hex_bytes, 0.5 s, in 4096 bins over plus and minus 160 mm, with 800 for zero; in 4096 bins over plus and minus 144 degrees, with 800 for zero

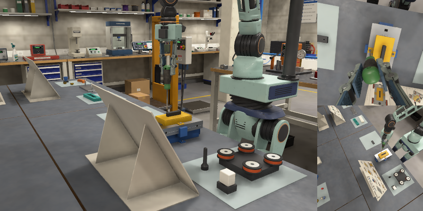R 39 160 1186, 0 100 0, 84 0 -54, 31. Base. Camera 442, 0 26 97, 100 0 0

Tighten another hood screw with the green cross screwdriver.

7F17BF7FF80080252EFFF800800800
